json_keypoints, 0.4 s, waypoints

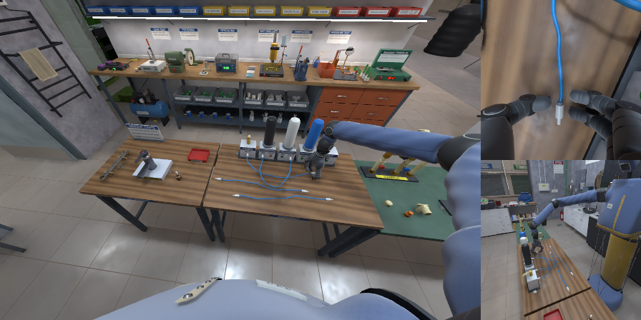R 815 -440 7, 0 0 -100, 99 14 0, 27, tips 0 -26 159, 15 23 161, -15 24 160. Base. Camera 137 -5 858, 68 3 -74, 4 -100 -1
{"arm": {"points": [814.6, -440.4, 126.9, 791.2, -443.7, 6.9, 837.9, -437.2, 6.8], "thumb": [0.0, -26.2, 158.9], "index": [15.2, 23.2, 160.7], "middle": [-15.2, 23.8, 160.4]}, "base": [0.0, 0.0, 0.000]}

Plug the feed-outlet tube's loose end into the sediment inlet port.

{"arm": {"points": [813.5, -439.9, 118.7, 796.9, -442.4, -1.3, 831.1, -437.7, -1.2], "thumb": [0.0, -21.0, 158.6], "index": [15.2, 14.5, 160.2], "middle": [-15.2, 15.7, 160.1]}, "base": [0.0, -0.1, 0.000]}
